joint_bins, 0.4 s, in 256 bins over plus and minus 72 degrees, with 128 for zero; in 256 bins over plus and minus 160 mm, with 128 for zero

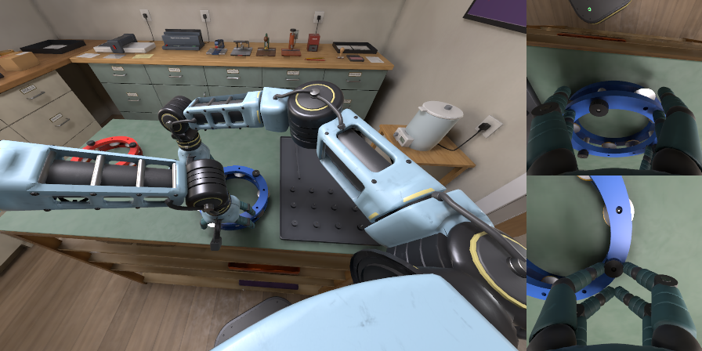R joints 99 8 -107 64 -75 80 161, 545 -26 56, 0 0 -100, 30 95 0, 19, tips 18 -18 131, 19 17 131, -19 6 127, -19 -6 127. L joints 117 7 -116 113 -85 57 166, 368 -50 47, 20 -9 -98, 43 90 0, 112, tips 19 66 131, 19 -66 131, -19 -66 131, -19 66 131. Torso joints 678. Base. Head -26 49. Camera 121 -34 495, 59 -29 -76, -44 -90 0

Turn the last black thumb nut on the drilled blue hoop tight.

127 126 130 126 126 129 93 62 128 124 129 128 133 129 128 134 129 128 122 129 128 128 128 128 128 128 128 255 128 128 128 128 128 128 128 128 128 128 129 128 128 128 128 128 128 128
